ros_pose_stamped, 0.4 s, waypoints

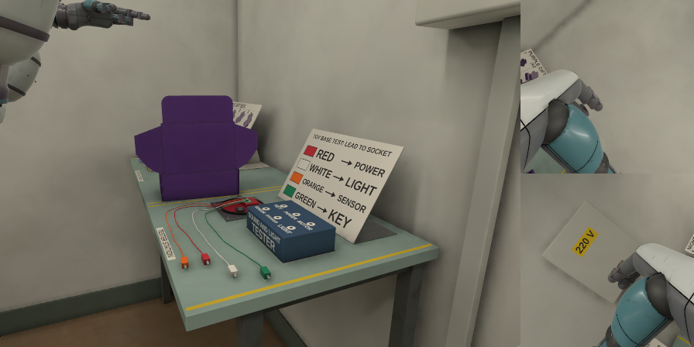R 691 -4 612, 68 72 -9, 73 -69 0, 119, tips 21 -13 152, 30 130 154, 6 130 155. L 502 572 538, 82 -57 -6, -57 -82 -3, 85, tips 21 14 152, 22 -130 153, 9 -55 95. Camera 569 -519 335, 28 93 -25, 96 -29 1
right_pose: {position: {x: 0.6910, y: -0.0044, z: 0.6122}, orientation: {x: -0.677, y: -0.292, z: -0.620, w: 0.268}}
right_gripper: {position: 0.1190}
right_thumb: {thumb_x: 0.0214, thumb_y: -0.0135, thumb_z: 0.1519}
right_index: {index_x: 0.0299, index_y: 0.1296, index_z: 0.1536}
right_middle: {middle_x: 0.0058, middle_y: 0.1302, middle_z: 0.1545}
left_pose: {position: {x: 0.5019, y: 0.5721, z: 0.5378}, orientation: {x: 0.693, y: -0.226, z: 0.656, w: 0.194}}
left_gripper: {position: 0.0855}
left_thumb: {thumb_x: 0.0215, thumb_y: 0.0138, thumb_z: 0.1519}
left_index: {index_x: 0.0221, index_y: -0.1297, index_z: 0.1526}
left_middle: {middle_x: 0.0087, middle_y: -0.0545, middle_z: 0.0946}

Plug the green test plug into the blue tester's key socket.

right_pose: {position: {x: 0.6909, y: -0.0042, z: 0.6131}, orientation: {x: -0.677, y: -0.292, z: -0.620, w: 0.268}}
right_thumb: {thumb_x: 0.0213, thumb_y: -0.0134, thumb_z: 0.1520}
right_middle: {middle_x: 0.0057, middle_y: 0.1302, middle_z: 0.1545}
left_pose: {position: {x: 0.5087, y: 0.5545, z: 0.5383}, orientation: {x: 0.695, y: -0.231, z: 0.653, w: 0.193}}
left_gripper: {position: 0.0768}
left_thumb: {thumb_x: 0.0214, thumb_y: 0.0094, thumb_z: 0.1533}
left_index: {index_x: 0.0217, index_y: -0.1179, index_z: 0.1547}
left_middle: {middle_x: 0.0088, middle_y: -0.0542, middle_z: 0.0936}
